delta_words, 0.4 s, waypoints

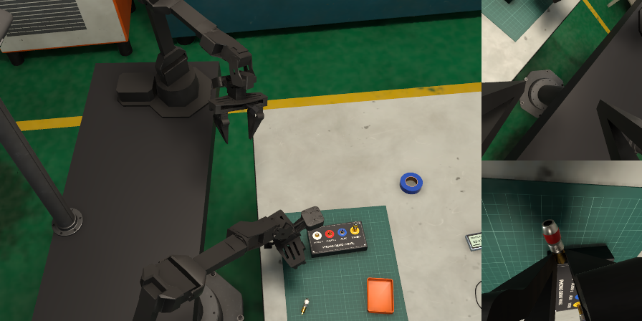R 28 1495 725, 36 92 18, -36 -4 93, 9. L -117 1289 945, -10 85 -52, -85 -35 -40, 66. Camera 1546, -7 83 56, 100 8 0

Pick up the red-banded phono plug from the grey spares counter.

R right 6 up 40 away 7 tipaway 10 cw 18 tipleft 18 close 9 L right 0
